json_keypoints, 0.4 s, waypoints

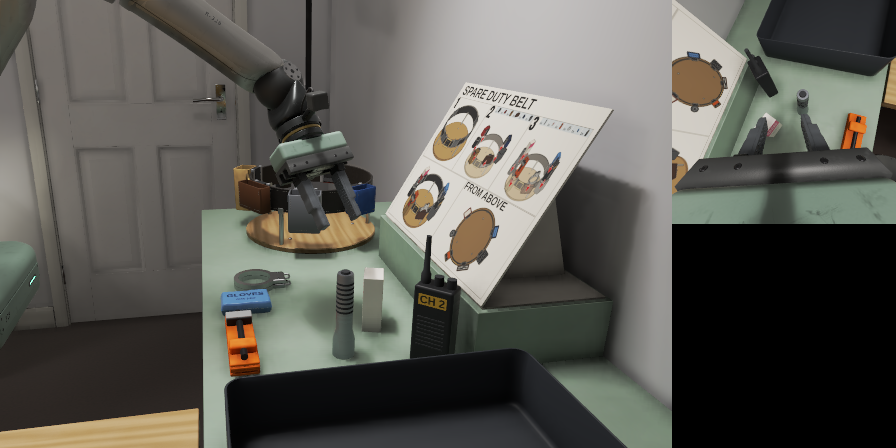R 632 -130 186, 31 -53 -79, -92 -38 -10, 46. Camera 448 -888 434, 22 92 -32, 97 -23 2
{"arm": {"points": [595.5, -65.7, 280.6, 662.8, -117.1, 189.4, 602.0, -142.4, 182.8]}}

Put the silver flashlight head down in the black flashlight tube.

{"arm": {"points": [589.4, -124.2, 244.0, 654.3, -177.4, 152.1, 595.4, -207.7, 151.9]}}
